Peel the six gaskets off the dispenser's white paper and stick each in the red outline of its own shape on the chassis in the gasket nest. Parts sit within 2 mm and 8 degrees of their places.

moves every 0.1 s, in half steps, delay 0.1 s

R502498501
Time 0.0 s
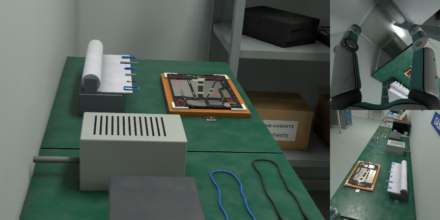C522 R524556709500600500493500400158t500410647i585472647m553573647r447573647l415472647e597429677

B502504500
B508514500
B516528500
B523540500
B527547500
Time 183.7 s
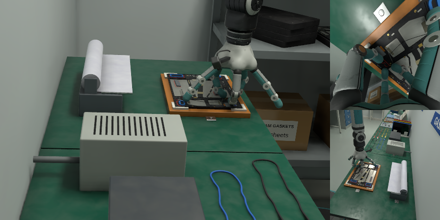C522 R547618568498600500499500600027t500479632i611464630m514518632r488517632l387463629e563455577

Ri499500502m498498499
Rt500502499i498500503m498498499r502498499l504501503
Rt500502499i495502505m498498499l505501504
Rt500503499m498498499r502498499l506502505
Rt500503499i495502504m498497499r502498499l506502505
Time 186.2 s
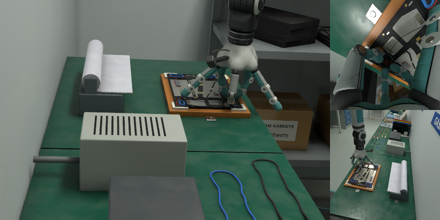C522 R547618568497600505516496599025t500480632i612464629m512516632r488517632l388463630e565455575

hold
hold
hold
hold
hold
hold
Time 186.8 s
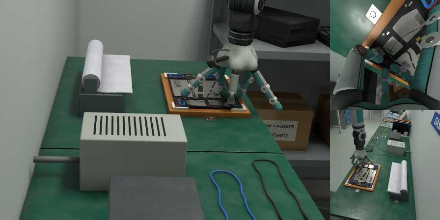C522 R547618568497600505516496599025t500480632i612464629m512516632r488517632l388463630e565455575

R501498503500494500500
R499498502498488499500
R499498502497484501500
R499498502497484501500
R499500502498484499500
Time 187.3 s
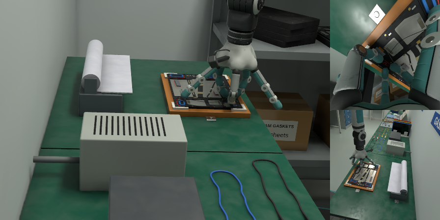C522 R547618568497600503507497600025t500480632i612464629m512516632r488517632l388463630e565455576

R497500501498484499500
R497498501498482499500
R497498501498482499500
R497498501497484501500
R499498504497486501500
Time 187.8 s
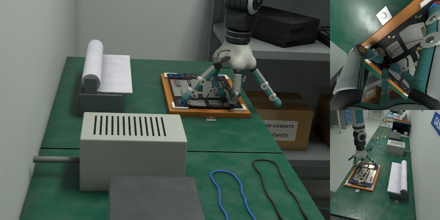C522 R546618568497600501491498600025t500480632i612464629m512516632r488517632l388463630e564455577

R499498502498488499500
R501498503499492497500
hold
R502498501
hold
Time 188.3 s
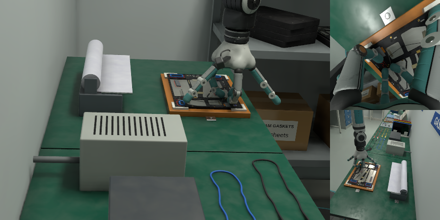C522 R545618568498600500484500599025t500480632i612464629m512516632r488517632l388463630e563455578

hold
hold
hold
hold
R501500503499500502500
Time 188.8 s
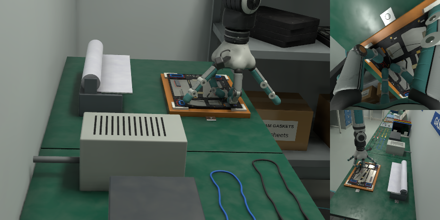C522 R545618568498600500484500599025t500480632i612464629m512516632r488517632l388463630e563455577

R501502503
R504502501499500502500
R502500501
hold
Rt500499501r499500501
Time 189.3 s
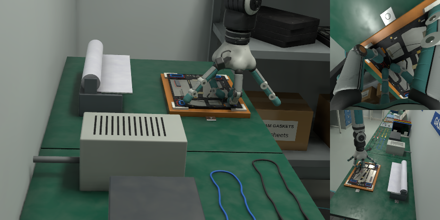C522 R545618568497600500484500599025t500480632i612464629m512516632r488517632l388463630e563455577

hold
hold
hold
hold
hold
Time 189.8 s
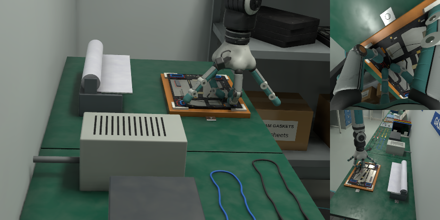C522 R545618568497600500484500599025t500480632i612464629m512516632r488516632l388463630e563455577

hold
hold
Rr499500502
hold
Rt500499501
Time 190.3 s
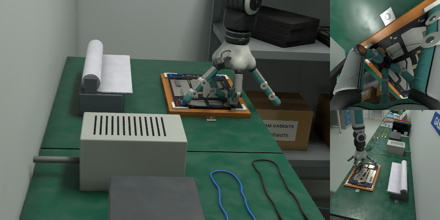C522 R545618568497600500484500599025t500480632i612464629m512516632r488516632l388463630e563455577

Rt500500501m499499500r500499501
Rt500501500
Rt500502499i497501502m499499499r501499499l501500501
Ri496501504m499499499r501499499l503501502
Ri496501504l503501503
R502500501500502500500i496501503l503501503
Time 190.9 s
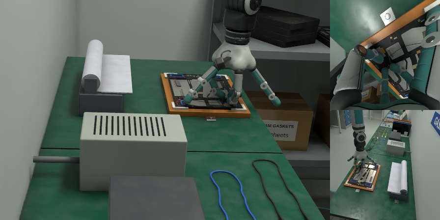C522 R545618568497600500484500599022t500481632i610464631m511515632r489515632l389464631e563455577

R503498503500506500500i497501503l505502504
R505498504499510502500i498501502l502501502
R505498504499512502500i497501502
R504498501500512500500i499500500l501500501
R504498501500510500500i501500499l500500499
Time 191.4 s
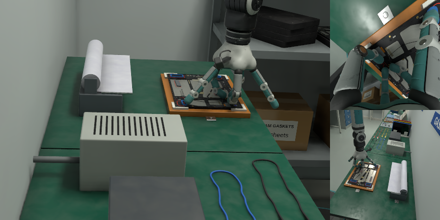C522 R546618568497600500490500600021t500482632i606465635m511515632r490515631l392465634e563455577

R506500502500510500500i499501501
R506498502500512500500i498501502l499500499
R506498502500512500500
R503498503499510502500
R503500503499510502500
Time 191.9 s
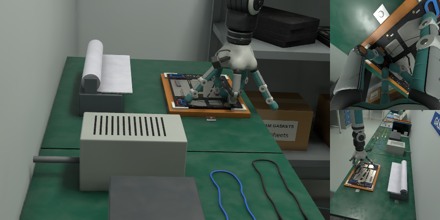C522 R546618568497600500501500600020t500482631i604466636m511515632r490514631l396466637e564455577

R505500504500512500500
R506498502500510500500
R504498501500506500500
hold
R503500503500502500500
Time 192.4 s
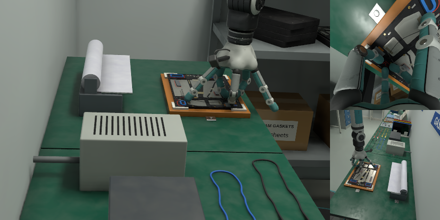C522 R547618568497600500509500600020t500482631i604466637m511515632r490514631l396466637e564455577

hold
hold
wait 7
R503496503i501500499l497499498
R504494506i502499498l495498496
R506494508502500501500t500499501i507498494m501501501r499501501l493498494
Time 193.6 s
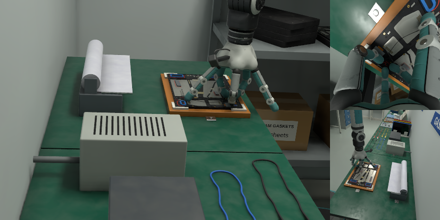C522 R547618568497600500510500600020t500482631i604466637m511515632r490514631l395466636e564455577

R507498511i508497493r498502501l494498494
R509498510
R512498508l497499497
R513498504t500499500
R516500501502500501500
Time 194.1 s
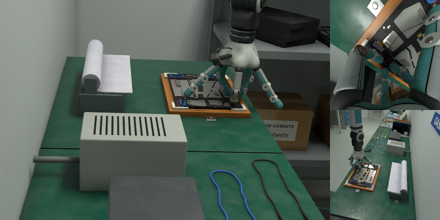C522 R549618570497600501510499600023t500481632i612463630m512516632r488516632l391465633e564454578

R517498499
R515498499500500500500l496499496
R513498500500500500500
R510498501l497499497
hold
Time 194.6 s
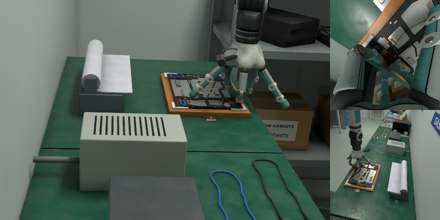C522 R552617570498600502510498600024t500480632i612463629m512516632r488516632l389464631e565454576

R504500501500500500500
hold
hold
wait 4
R497500501
R494502500
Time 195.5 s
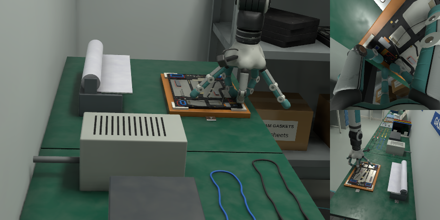C522 R552618570498600502510498599024t500480632i612463629m512516632r488516632l389464631e565454576

R492502497499500502500
R493500496
R492500493
R492500493501500503500t500500501
R491500497
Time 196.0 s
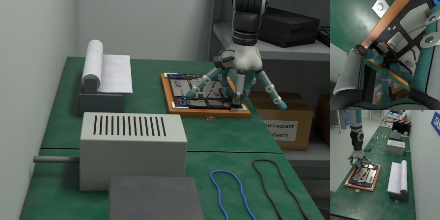C522 R550618568497600502510498600024t500481632i612463629m512516632r488516632l389464631e565455575

R488500498
R489500501
R491500501t500498502r502500500
Rr503501500
R496500501r504501500
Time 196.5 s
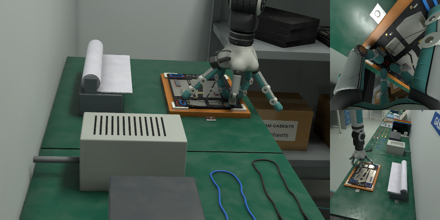C522 R547618567496600502510498599024t500481632i612463629m512516632r485515633l389464631e564455575

hold
R497500501t500497503r505501500
Rr506501500
Rr506502499
R497500501t500497503r507502499
Rt500496503
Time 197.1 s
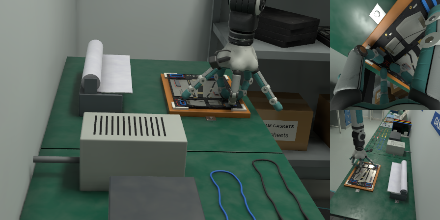C522 R547618567497600502510498599024t500481632i612463629m512516632r485515633l389464631e564455576

Rr508503499
R501500503
R503500503r509503498
R503496503t500496503r509503498
R503494503r509503498
Rr502501499
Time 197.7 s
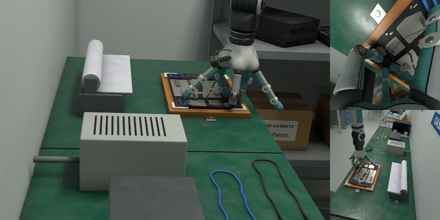C522 R547618567496600502510498599024t500479634i612463629m512516632r492518632l389464631e565455576

Rr496498501
Rt500500501r494498501
Rt500500501
Rt500501500
Rt500501499
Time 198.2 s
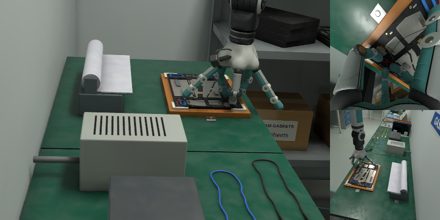C522 R548617568496600502510498600025t500478635i612463629m512516632r489516633l388464630e565454576

hold
Rt500501499
Rt500501499
R499498502500498500500
R494496506500490500500
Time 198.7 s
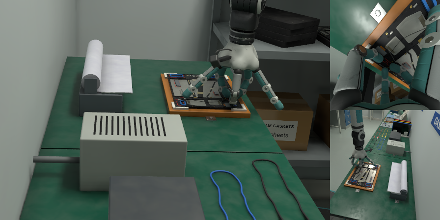C522 R548618568496600502510498600024t500480633i612463629m512516632r488516633l388464630e565454576

R486496510498480499500
R480496514498470499500
R475496517501462498500
R475496517501460498500
R475498517500460500500
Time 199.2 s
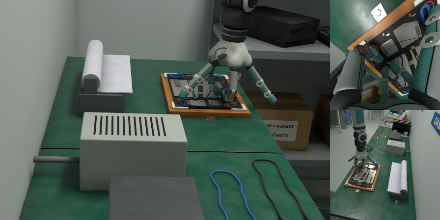C522 R542617570497600501485498599024t500480633i612463629m512516632r488516633l388464630e563454579

R477498520500460500500
R477498520500460500500
R477500518500460500500
R480500516500462500500
R485502512500468500500
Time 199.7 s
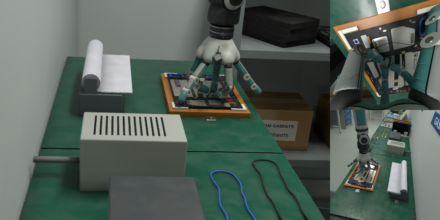C522 R536617575497600500450498587024t500480633i612463629m512516632r488516633l388464630e560455584

R492504506500472500500
R497504501500476500500
R500500500500476500500
R500500500500476500500
R500500500500478500500
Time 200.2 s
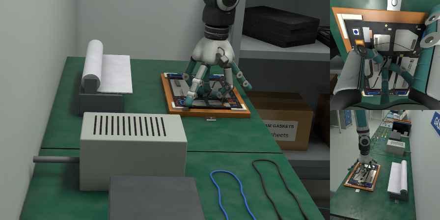C522 R534618576497600500430498572024t500480633i612463629m512516632r488516633l388464630e558456586

R499500502502478501500
R499498502502478501500
R500498500500478500500
R499498497500478500500
R498498499500476500500
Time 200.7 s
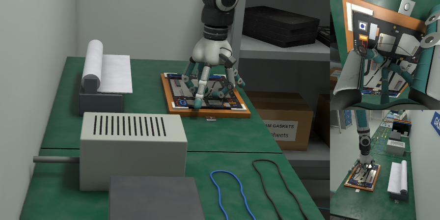C522 R533618575498600500417498556024t500480633i612463629m512516632r488516633l388464630e558457586

R500498500500476500500
R500498500500478500500
R501498498500478500500
R501498498500478500500
R501498498500478500500
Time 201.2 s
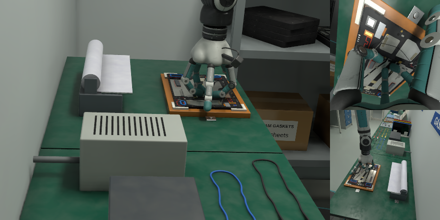C522 R533618575498600500407498536024t500480633i612463629m512516632r488516633l388464630e558457586

R500498500500478500500
R500498500500476500500
R500498500500476500500
R501498498500478500500
R501498498500478500500
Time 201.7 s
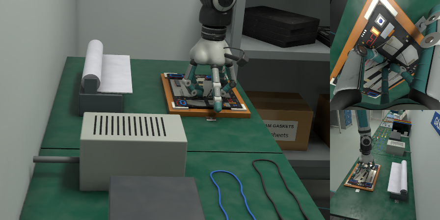C522 R532618574498600500401498515024t500480633i612463629m512516632r488516633l388464630e558457585

R503498499500478500500
R503498499500478500500
R501498498500478500500
R500498500502480501500
R502498501502482501500
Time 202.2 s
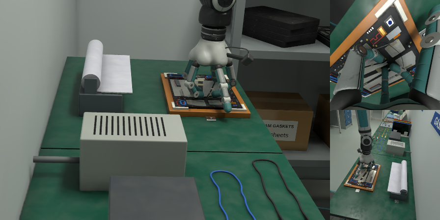C522 R532618573498600500400498495024t500480633i612463629m512516632r488516633l388464630e558457585

R503498499500486500500
hold
R500498500500498500500
hold
R501498503
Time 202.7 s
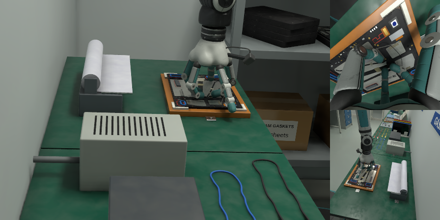C522 R532618573499600500401499487024t500480633i612463629m512516632r488516633l388464630e559457584

hold
hold
hold
hold
hold
R502498501
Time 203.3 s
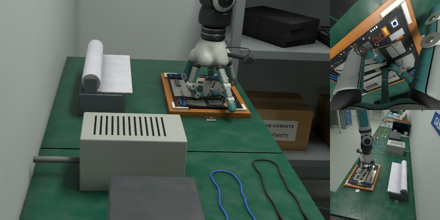C522 R532618573499600500401499487024t500480633i612463629m512516632r488516633l388464630e559457584

hold
hold
hold
R501496503499506502500
R501496503499512502500
